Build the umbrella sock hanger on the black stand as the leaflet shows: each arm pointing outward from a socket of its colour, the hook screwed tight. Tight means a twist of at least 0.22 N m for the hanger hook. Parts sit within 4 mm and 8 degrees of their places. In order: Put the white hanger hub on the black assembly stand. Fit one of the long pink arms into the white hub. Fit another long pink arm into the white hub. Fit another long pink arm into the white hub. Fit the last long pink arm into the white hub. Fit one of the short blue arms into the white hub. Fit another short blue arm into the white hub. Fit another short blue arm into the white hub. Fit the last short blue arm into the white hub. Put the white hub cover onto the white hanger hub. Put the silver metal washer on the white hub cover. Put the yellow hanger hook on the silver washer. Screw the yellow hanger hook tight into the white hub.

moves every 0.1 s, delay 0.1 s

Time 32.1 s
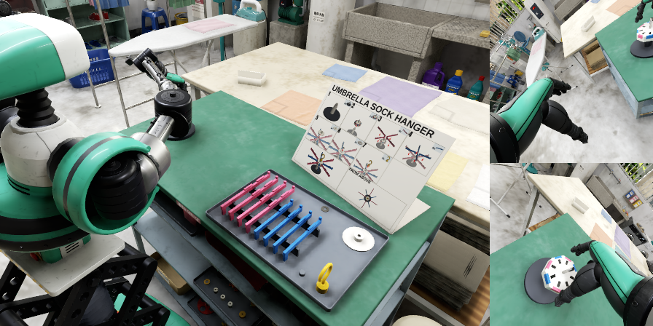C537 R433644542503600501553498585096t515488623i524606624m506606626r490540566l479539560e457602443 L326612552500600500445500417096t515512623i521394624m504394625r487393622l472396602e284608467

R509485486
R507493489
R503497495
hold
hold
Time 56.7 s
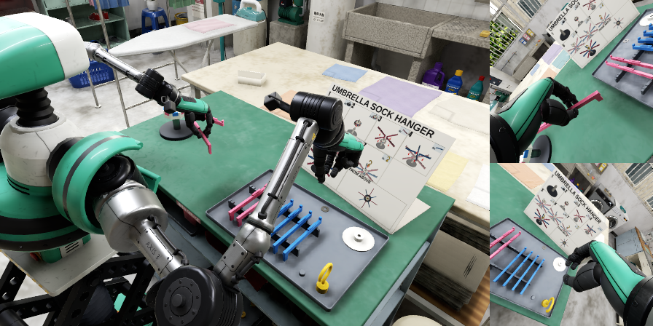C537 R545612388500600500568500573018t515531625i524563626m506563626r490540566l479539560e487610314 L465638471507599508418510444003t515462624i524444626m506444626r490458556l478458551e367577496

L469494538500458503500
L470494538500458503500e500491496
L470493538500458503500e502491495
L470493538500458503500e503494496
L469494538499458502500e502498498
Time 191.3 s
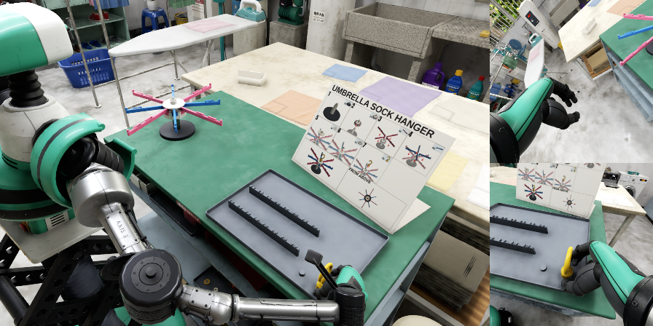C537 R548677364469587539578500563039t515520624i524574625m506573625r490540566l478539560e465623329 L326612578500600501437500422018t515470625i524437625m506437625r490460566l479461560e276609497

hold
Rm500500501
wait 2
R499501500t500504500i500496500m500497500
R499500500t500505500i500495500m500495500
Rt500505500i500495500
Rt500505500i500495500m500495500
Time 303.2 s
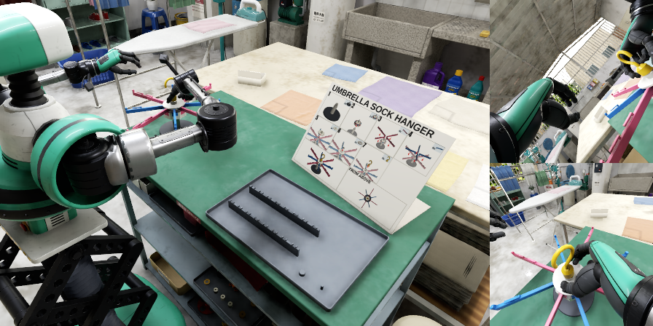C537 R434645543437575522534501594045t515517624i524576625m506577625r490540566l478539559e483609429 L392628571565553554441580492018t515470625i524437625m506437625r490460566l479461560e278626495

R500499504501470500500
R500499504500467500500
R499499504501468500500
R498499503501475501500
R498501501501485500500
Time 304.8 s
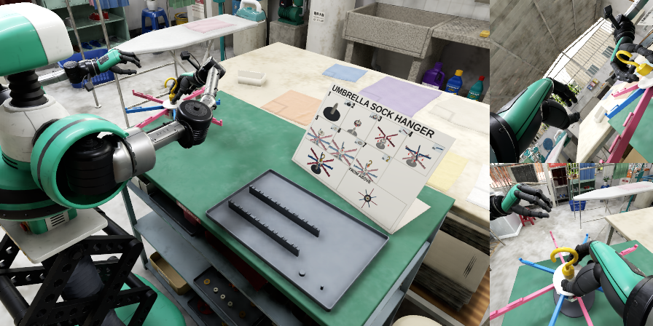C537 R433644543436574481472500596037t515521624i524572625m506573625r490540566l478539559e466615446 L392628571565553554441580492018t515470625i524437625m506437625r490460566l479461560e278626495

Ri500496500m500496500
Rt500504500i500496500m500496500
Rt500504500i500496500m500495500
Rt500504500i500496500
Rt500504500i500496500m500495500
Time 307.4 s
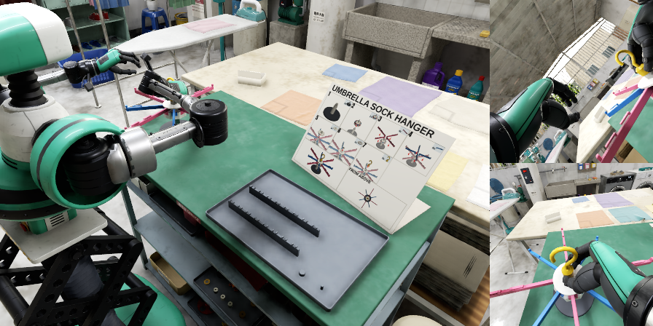C537 R433644542476574563593500536021t515528624i524564625m507563625r490542556l478541551e475609439 L392628571565553554441580492018t515470625i524437625m506437625r490460566l479461560e278626495

R498501501499531500500
R498501501499531500500
R498501501499530500500
R498501501499527500500
R499501501499521500500e469500517
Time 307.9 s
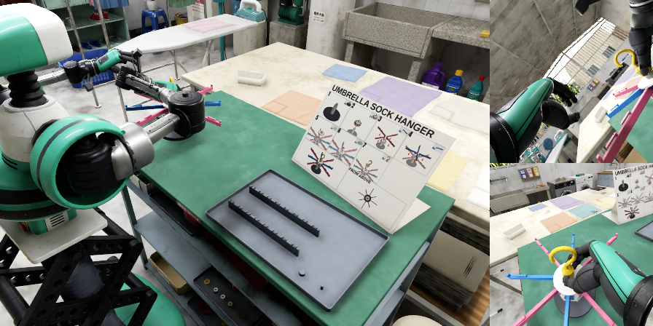C537 R433644542510574567599500486021t515528624i524564625m507563625r490542556l478541551e457610452 L392627571565553554441581492018t515470625i524437625m506437625r490460566l479461560e278626495

R500501501499515500500
R501501501499509500500
hold
hold
Rt504519494m499493497r500501500l500501500
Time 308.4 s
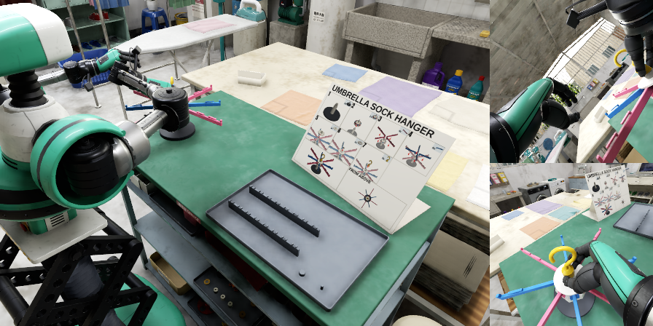C537 R433644542521574564595500468021t514528624i524564625m506563625r490542556l478541551e451609455 L392628571565553554441581492018t515470625i524437625m506437625r490460566l479461560e278626495

Rt502509498i499496499m500497499
Rt500499500i500501500m501500500r500499500l500499500
Rm500501500r500499500l500499500
Rt500499500i500502500m500502500
Rt500499500i500503500m500503500
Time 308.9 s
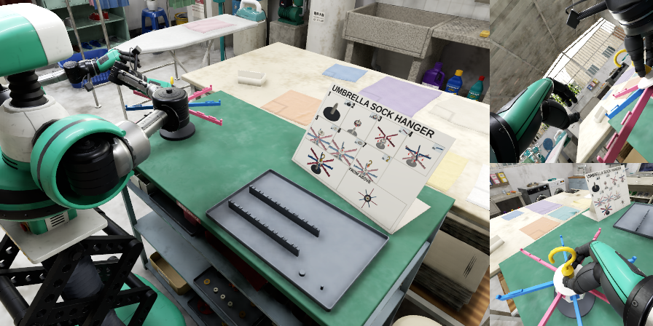C537 R433644542522574564595500468024t514525625i524565625m507564625r490541556l478540551e451609455 L392628571565553554441580492018t515470625i524437625m506437625r490460566l479461560e278626495

Rt500497500i500504500m500504500
Rt501492499i500509500m500510500r500499504l501499503
Rt501490499i500509500m500510500r500499503
Rt501493500r500499507l501499506
Rt500498500
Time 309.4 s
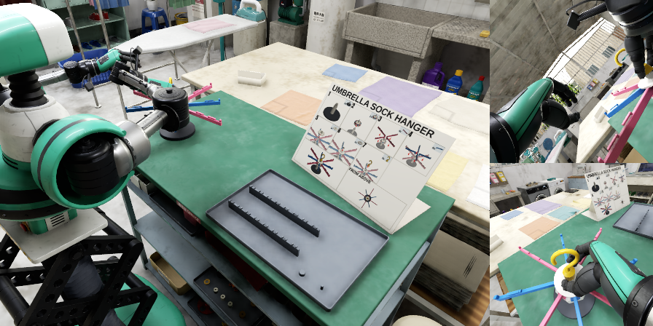C537 R433644542522574563595500468043t515517624i524575625m507575625r490540559l479539554e451610455 L392628571565553554441580492018t515470625i524437625m506437625r490460566l479461560e278626495

Rl500499503
Rt500502500r500500502l500500502
Rr500500502l500500502
hold
R500500499500496500500
R501500499500490500500
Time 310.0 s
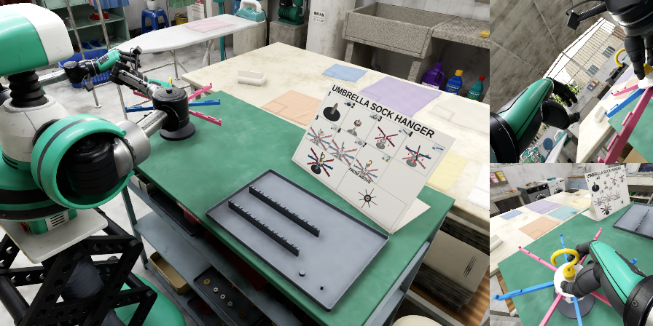C537 R433644542520574564595500469045t515517624i524577625m507576625r490540566l479539559e452610455 L392628571565553554441580492018t515470625i524437625m506437625r490460566l479461560e278626495

R504500499500481500500
R505499499501472500500e540496477
R505499499501464500500e547495469
R505499500500460500500e547496463
R505500501500458500500e543499460
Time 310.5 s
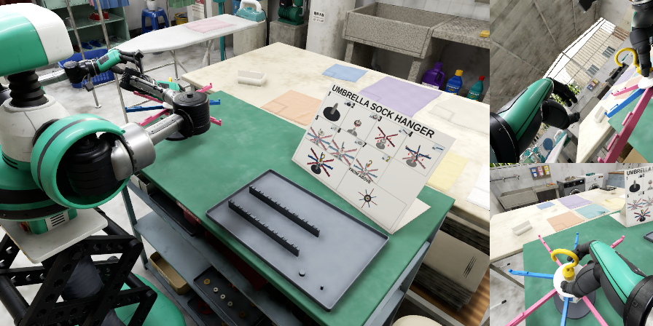C537 R433645542488574566598500519045t515517624i524577625m507576625r490540566l479539559e471608443 L392628571565553554441580492018t515470625i524437625m506437625r490460566l479461560e278626495

R505499501500458500500e537500460
R504500502500457501500e530500464
R503500503500457501500e522498471
R503499503501461501500
R503498503501466501500
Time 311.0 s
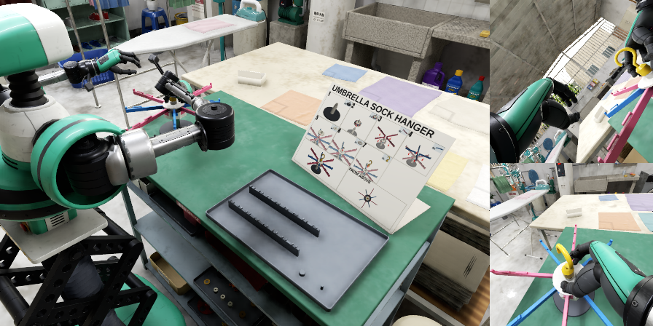C537 R433645542447575540561501579045t515517624i524577625m507576625r490540566l479539559e484607428 L392628571565553554441580492018t515470625i524437625m506437625r490460566l479461560e278626495

R503498504501470501500
R503497504501471500500
R502498505501471500500
R500498504501471500500
R500499504500469500500
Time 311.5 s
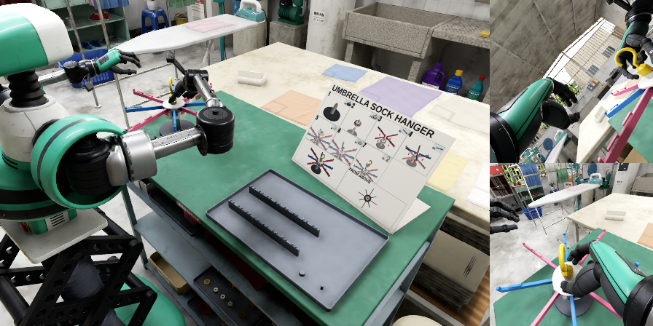C537 R434645543434575509514500599045t515517624i524577625m507576625r490540566l479539559e481613432 L392628571565553554441580492018t515470625i524437625m506437625r490460566l479461560e278626495

R499499504501467500500
R498500503501471501500
R498500502501479501500
R499500500500489500500
R500499500
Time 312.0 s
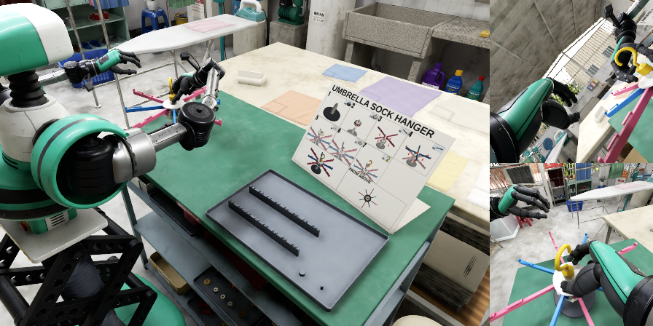C537 R433645543435574481472500596045t515517624i524577625m507576625r490540566l479539559e466616446 L392628571565553554441580492018t515470625i524437625m506437625r490460566l479461560e278626495

hold
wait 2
R500500500t500502500i500498500m500499500
Rt500505500i500495500m500496500
Ri500495500
Rt500504500i500495500m500496500
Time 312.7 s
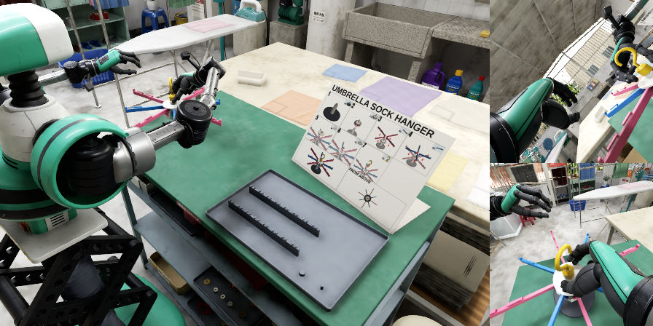C537 R433645543435574481472500596039t515520624i524574625m507574625r490540566l479539559e466615446 L392628571565553554441580492018t515470625i524437625m506437625r490460566l479461560e278626495

Rt500504500i500495500m500496500
Ri500495500m500496500
Rt500504500i500495500m500496500
Rt500504500i500495500m500496500
Rt500504500i500495500m500496500
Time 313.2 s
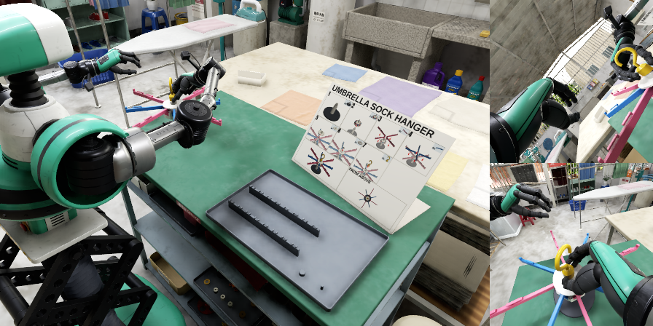C537 R433645543435574481472500596027t515525624i524566626m507568625r490540566l479539559e466615446 L392628571565553554441580492018t515470625i524437625m506437625r490460566l479461560e278626495

Rt500499500i500497500m500496501
Ri500500499m500496501
Rm500495500
Rt500502500i500498500m500499500
R500500499500502500500t501512498i499493499m499495498r500500499l500500499
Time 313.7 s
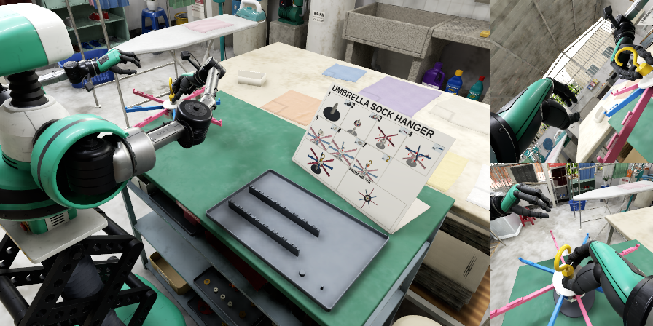C537 R433645543435574481472500596025t515524624i524565625m507563626r490540566l479539559e466615446 L392628571565553554441580492018t515470625i524437625m506437625r490460566l479461560e278626495

R500500498500505500500t502522494i498488497m499491495r500500497l501500497
R501500498500510500500t502524492i498487495m499488494
R501500498500514500500t502521493i498488496m500490495r500500497
R501500497500517500500t502521494i498487496m500489496r500500497l501500497
R501500497500519500500t503524492i498486495m500488495
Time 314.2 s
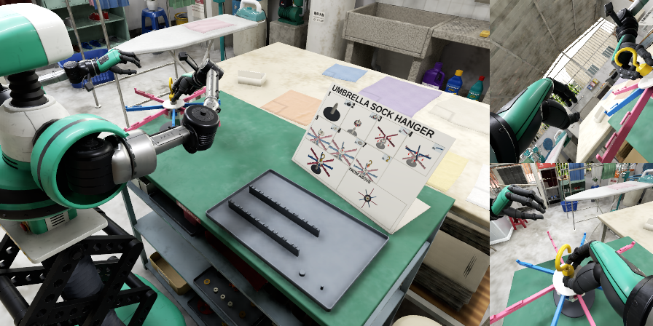C537 R433645543434574491487500599021t515527624i524563625m506563625r491540562l479539556e474617439 L392628571565553554441580492018t515470625i524437625m506437625r490460566l479461560e278626495

R501500497500519500500t503527491i498484495m499486494r500500497e521492478
R500500497500519500500t504530489i497483494m499485493r499500497l500500498
R500500497500519500500t504527491i497484495m499486494
R500500497500519500500t504530489i497483494m499485494r500501498l500501498
R500501498500519500500
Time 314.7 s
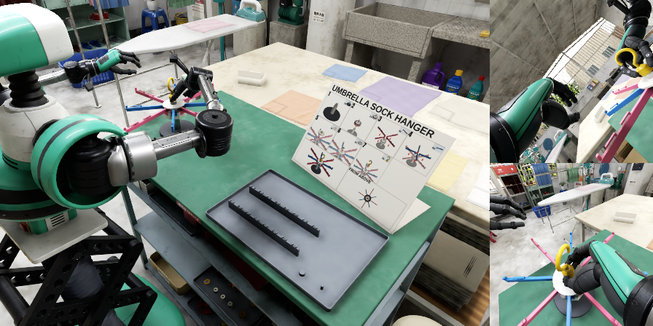C537 R434645543435574514521500598020t515528624i524563626m507562625r490540558l479539553e483611429 L392628571565553554441581492018t515470625i524437625m506437625r490460566l479461560e278626495

R499501498499519500500m498485493r500501499l500501499
R499501497499520500500t504527490i496485494m498487494r499501499l500501499
R499501498500520500500t504530488i496483493m499486493
R499501498500519500500r500501499l500501499e499493501
R499501498499519501500r500502499
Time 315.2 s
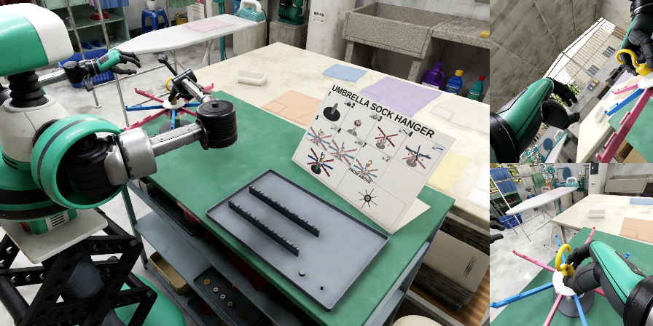C537 R434644543443574535552499586020t515527624i524562625m506562625r490541557l479541551e485604427 L392628571565553554441581492018t515470625i524437625m506437625r490460566l479461560e278626495

R499501498499519501500t504530489
R499501499500517500500
R500501500500513500500
R500501500500510500500
hold
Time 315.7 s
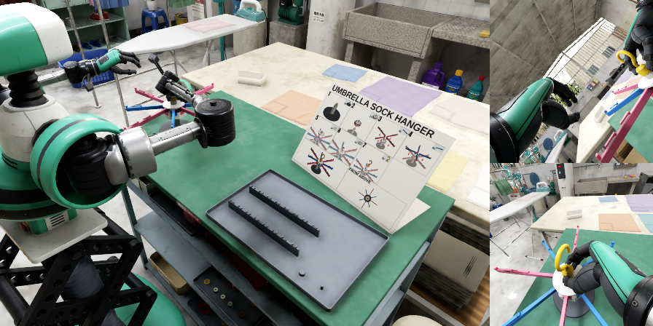C537 R434644542454574549573500568020t515527624i524562625m507562625r490543556l478541551e483605430 L392628571565553554441580492018t515470625i524437625m506437625r490460566l479461560e278626495

hold
hold
hold
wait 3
R500501500500503500500t505531488m498487494
R500501500500507500500e497497504
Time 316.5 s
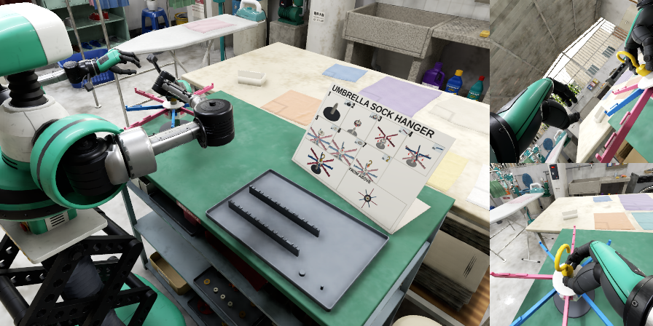C537 R434644542456574551575500566020t515527624i524562625m507562625r490543556l478541551e483605430 L392628571565553554441580492018t515470625i524437625m506437625r490460566l479461560e278626495

R500501500500511500500
R500501500499515500500
R499501500499518500500
R499502500499519500500
R499502500500520500500
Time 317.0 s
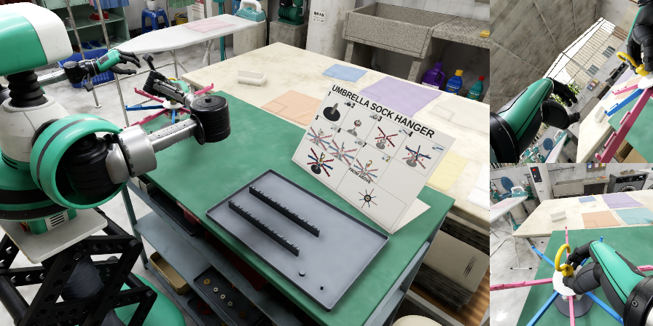C537 R433644542469574559588500547020t515527624i524562625m506562625r490543556l478541551e478605436 L392628571565553554441580492018t515470625i524437625m506437625r490460566l479461560e278626495

R499502500500520500500e482499519
R499502500500519500500
R499502500499518500500
R499502501499514500500
R500502501499510500500
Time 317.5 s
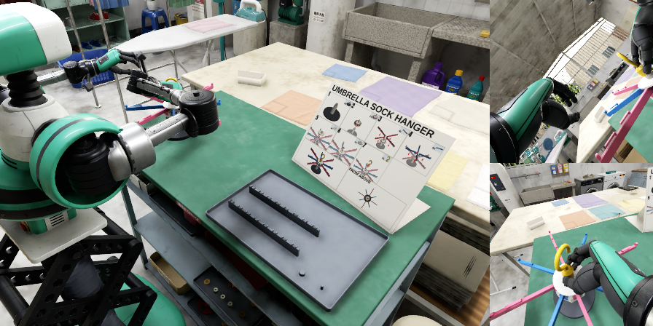C537 R433644542490574567599500515020t515527624i524562625m506561625r490543556l478541551e470605444 L392628571565553554441580492018t515470625i524437625m506437625r490460566l479461560e278626495

Ri497483493m500488495
hold
hold
hold
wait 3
R501501501500503500500
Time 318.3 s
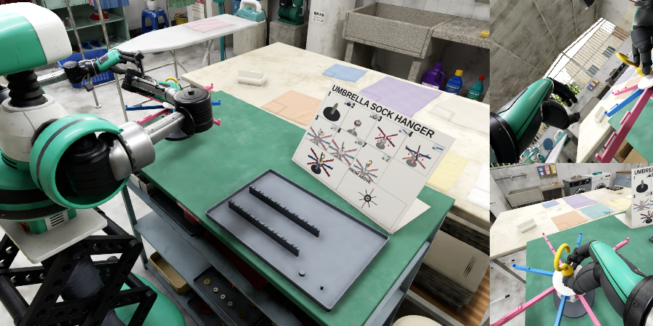C537 R433644542493574567599500511020t515527624i525562625m506561625r490543556l478541551e468605445 L392627571565553554441581492018t515470625i524437625m506437625r490460566l479461560e278626495

R500502501500506500500
R500502502500510500500
R499502502499514500500
R499502502499517500500
R499502502500518500500e476511515
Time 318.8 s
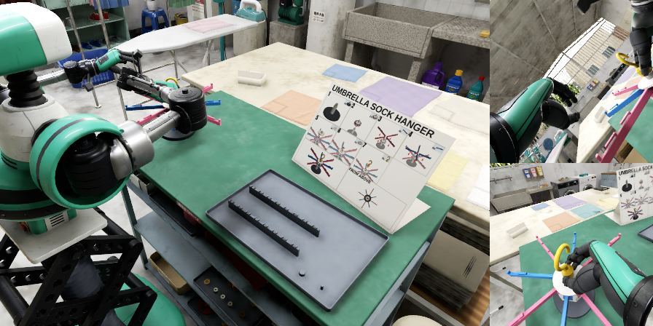C537 R433644542507574567599500489020t515527624i525562625m506561625r490543556l478541551e462607450 L392627570565553554441580492018t515470625i524437625m506437625r490460566l479461560e278626495

R499502502500517500500
R500502501499516500500
R500502502499513500500
R500502502500509500500i496482493m499489496
hold
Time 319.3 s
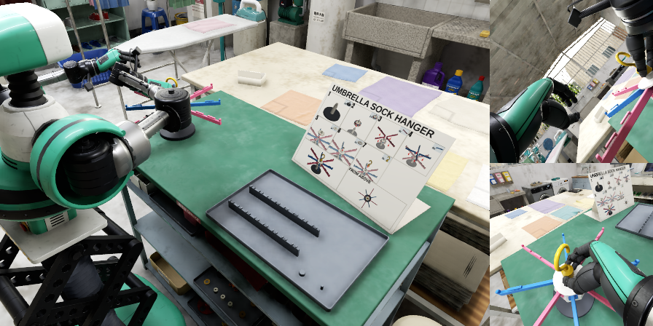C537 R433644542522574564595500468020t515527624i524562625m506562625r490543556l478541551e452610455 L392627571565553554441581492018t515470625i524437625m506437625r490460566l479461560e278626495

hold
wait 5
Rt503516496i498490497m500494498
Rt500501500i500499500m500499500
Rt500499500i500501500m500501500
Rt500499500i500502500m500502500
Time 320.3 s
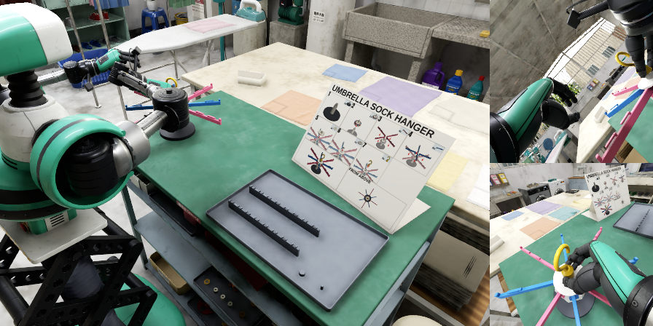C537 R433644542522574564595500468023t514525625i524563626m506562625r490543556l478541551e451610455 L392627571565553554441581492018t515470625i524437625m506437625r490460566l479461560e278626495

Rt500499500i500502500m500503500
Rt500499500i500503500m500503500
Rt501493500i500509500m500510500r500499504l500500502
Rt501490499i500511500m500512500l500499503
Ri500509500r500498507l501498506
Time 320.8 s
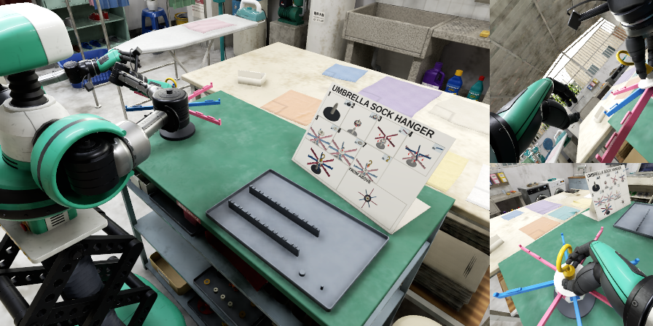C537 R433645542522574564595500468039t515518624i524572626m506572625r490542559l478541552e451610455 L392628571565553554441580492018t515470625i524437625m506437625r490460566l479461560e278626495

Rt500498500l500499504
Rr500501503
Rm501500500r500500502l500500502
Rr500500502
Rt500501500r500499503
R501500499500497500500r500499501l500500502
R501500499500492500500r500499501
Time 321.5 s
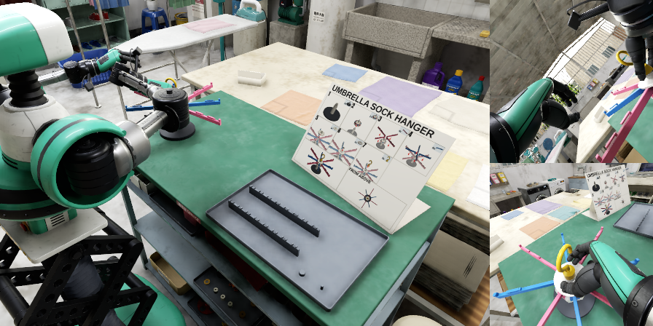C537 R433645542521574564595500468045t515516624i524576626m507576625r490541566l478540558e452610455 L392628571565553554441580492018t515470625i524437625m506437625r490460566l479461560e278626495

R503500499500483500500
R504499500500474500500l501500501
R506499499500466500500e546495470
R506499499500461500500e548494464
R505499500500458500500e545496460
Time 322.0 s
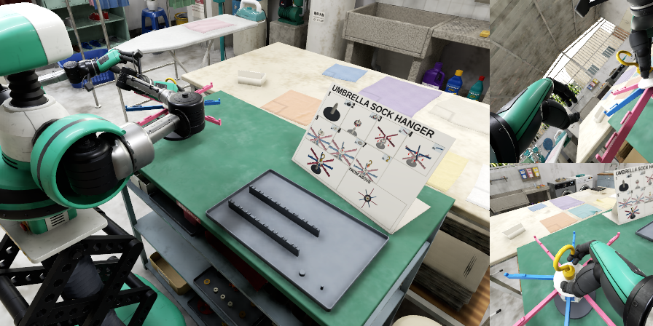C537 R434645542495574567600499509045t515517624i524576626m507576625r490540566l479539560e470608444 L392628571565553554441580492018t515470625i524437625m506437625r490460566l479461560e278626495

R504499501500457501500e539500460
R504498502500457501500e531500463
R504499503500457501500e523498470
R503498503501460501500e514495480
R503498503501466501500
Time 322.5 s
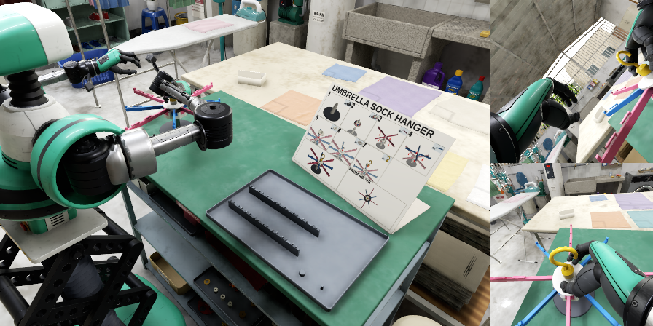C537 R434645542451575545568501574045t515517624i524576626m507576625r490540566l479539560e484607428 L392628571565553554441580492018t515470625i524437625m506437625r490460566l479461560e278626495

R503498503501470500500
R502498504501471500500
R502498505501471500500
R501498505500471501500
R500499504500469500500
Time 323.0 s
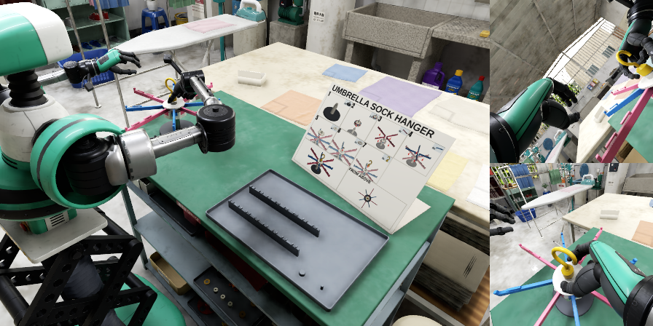C537 R434645543435575514522500598045t515517624i524576626m507576625r490540566l479539560e482612431 L392628571565553554441580492018t515470625i524437625m506437625r490460566l479461560e278626495

R499499504501466500500
R498500503501470501500
R498500502501478501500
R499500501501488500500
R500499500501495499500
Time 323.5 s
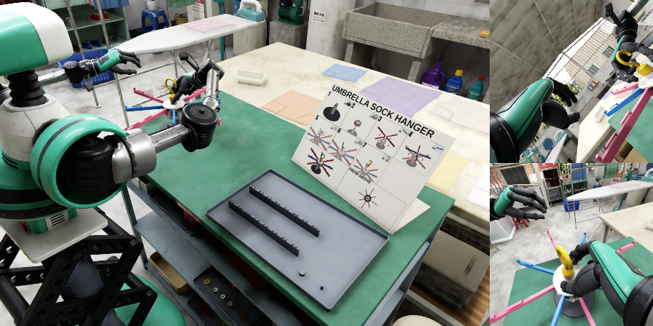C537 R433645543435574483475500597045t515517624i524576626m507576625r490540566l479539560e466616446 L392628571565553554441580492018t515470625i524437625m506437625r490460566l479461560e278626495

hold
hold
hold
hold
Rt500501500i500498500m500499500
Rt500505500i500494500m500495500
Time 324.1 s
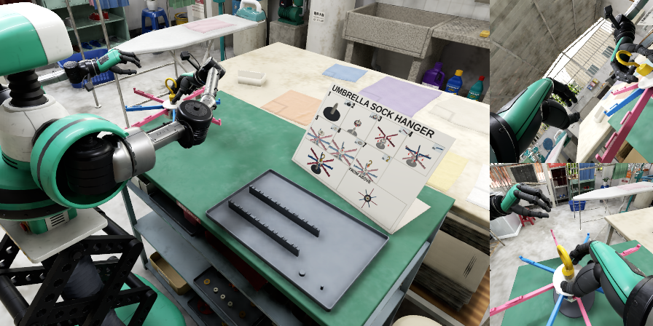C537 R433645543436574482472500596045t515517624i524576626m507576625r490540566l479539560e466615446 L392628571565553554441580492018t515470625i524437625m506437625r490460566l479461560e278626495

hold
Rt500505500i500494500m500495500
Rt500504500i500494500m500495500
Rt500504500i500494500m500495500
Rt500504500i500494500m500495500
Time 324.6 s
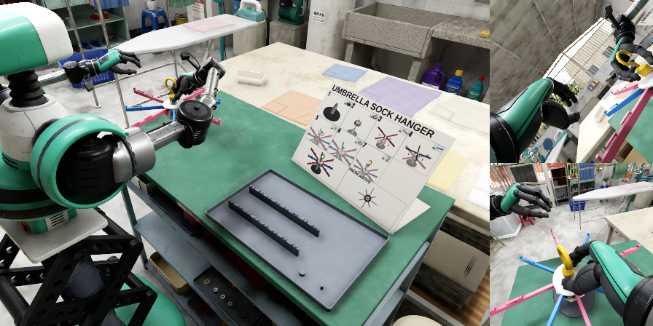C537 R433645543436574482473500596029t515523624i524566626m507568625r490540566l479539560e466615446 L392628571565553554441580492018t515470625i524437625m506437625r490460566l479461560e278626495

Rt500505500i500494500m500495500
Rt500505500i500499500m500495500
Rt499500500m500495500
Rt500504499i499495499m500499500
Rt501516496i498489497m499494497r500501498l500500498
